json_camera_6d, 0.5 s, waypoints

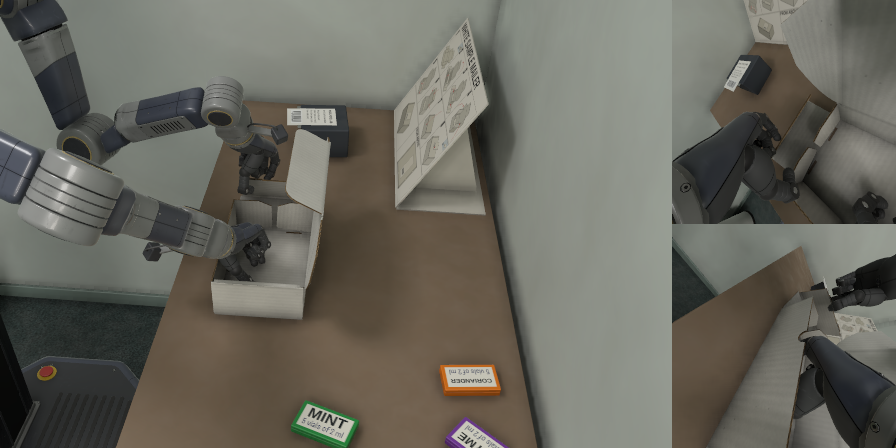R -153 89 1289, 39 72 58, 7 -65 76, 48, tips 13 17 124, 21 79 124, 6 83 125, -10 41 65, -21 39 58. L -154 -69 1375, -12 86 49, -45 39 -80, 29, tips 16 -17 107, 16 -77 108, 6 -43 75, -10 -40 66, -21 -39 60. Base. Camera 895, 4 -78 -62
{"right": {"position": [-0.153, 0.089, 1.289], "rotation": [-0.918, 0.258, 0.302, 0.067, -0.648, 0.758], "gripper": 0.048, "thumb": [0.013, 0.017, 0.124], "index": [0.021, 0.079, 0.124], "middle": [0.006, 0.083, 0.125], "ring": [-0.010, 0.041, 0.065], "little": [-0.021, 0.039, 0.058]}, "left": {"position": [-0.154, -0.069, 1.375], "rotation": [0.884, 0.320, -0.342, -0.452, 0.393, -0.801], "gripper": 0.029, "thumb": [0.016, -0.017, 0.107], "index": [0.016, -0.077, 0.108], "middle": [0.006, -0.043, 0.075], "ring": [-0.010, -0.040, 0.066], "little": [-0.021, -0.039, 0.060]}, "base": [0.000, 0.000, 0.000]}

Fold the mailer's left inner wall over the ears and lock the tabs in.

{"right": {"position": [-0.154, 0.104, 1.295], "rotation": [-0.921, 0.260, 0.291, 0.066, -0.631, 0.773], "gripper": 0.056, "thumb": [0.015, 0.012, 0.124], "index": [0.024, 0.082, 0.125], "middle": [0.006, 0.082, 0.125], "ring": [-0.010, 0.041, 0.065], "little": [-0.021, 0.040, 0.058]}, "left": {"position": [-0.150, -0.108, 1.409], "rotation": [0.883, 0.321, -0.341, -0.452, 0.391, -0.802], "gripper": 0.029, "thumb": [0.016, -0.017, 0.107], "index": [0.016, -0.077, 0.107], "middle": [0.006, -0.043, 0.074], "ring": [-0.010, -0.040, 0.066], "little": [-0.021, -0.039, 0.060]}, "base": [0.000, 0.000, 0.000]}
